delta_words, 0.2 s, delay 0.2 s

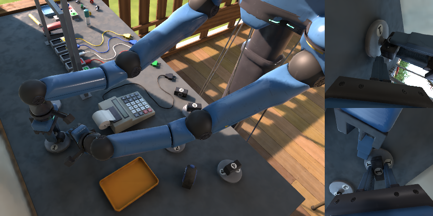R -321 756 457, -1 100 -1, -5 -1 -100, 28. L -275 782 485, -67 51 54, -39 -86 33, 0. Base. Camera 1678, 7 78 63, 100 -9 0

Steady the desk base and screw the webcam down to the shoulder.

R right 1 down 2 away 3 cw 55 tipright 1 close 28 L down 11 away 1 tipright 1 open 1 B500500500
